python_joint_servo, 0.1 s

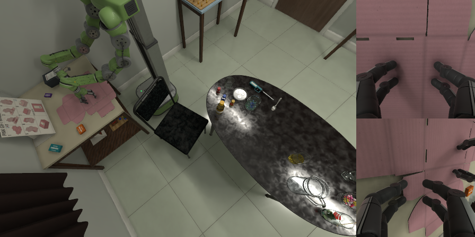R joints 13 39 9 51 82 -133 -50, 622 -187 43, -2 55 -83, -3 83 55, 27, tips 18 -22 147, 18 21 146, -18 21 146, -18 -27 148. L joints -19 20 32 53 48 -132 -113, 566 29 17, 0 0 -100, 100 0 0, 69, tips 19 41 147, 18 -43 146, -18 -42 146, -18 40 146. Torso joints 657. Base. Camera 209 1085 1092, -12 -34 -93, -79 60 -13
right.servo_j([0.229, 0.678, 0.149, 0.886, 1.436, -2.316, -0.865])
right.gripper.move(0.027)
right.move_thumb(0.018, -0.022, 0.147)
right.move_index(0.018, 0.021, 0.146)
right.move_middle(-0.018, 0.021, 0.146)
right.move_ring(-0.018, -0.027, 0.148)
left.servo_j([-0.331, 0.345, 0.551, 0.924, 0.844, -2.300, -1.970])
left.gripper.move(0.069)
left.move_thumb(0.019, 0.041, 0.147)
left.move_index(0.018, -0.043, 0.146)
left.move_middle(-0.018, -0.042, 0.146)
left.move_ring(-0.018, 0.040, 0.146)
torso.move(0.657)
base.move(0.000, 0.000, 0.000)

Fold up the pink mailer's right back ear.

right.servo_j([0.214, 0.659, 0.199, 0.896, 1.493, -2.375, -0.786])
right.gripper.move(0.026)
right.move_thumb(0.018, -0.021, 0.147)
right.move_index(0.018, 0.021, 0.147)
right.move_middle(-0.018, 0.021, 0.147)
right.move_ring(-0.018, -0.016, 0.145)
left.servo_j([-0.335, 0.346, 0.523, 0.925, 0.818, -2.259, -1.989])
left.gripper.move(0.054)
left.move_thumb(0.018, 0.041, 0.147)
left.move_index(0.018, -0.036, 0.147)
left.move_middle(-0.018, -0.039, 0.147)
left.move_ring(-0.018, 0.044, 0.148)
torso.move(0.656)
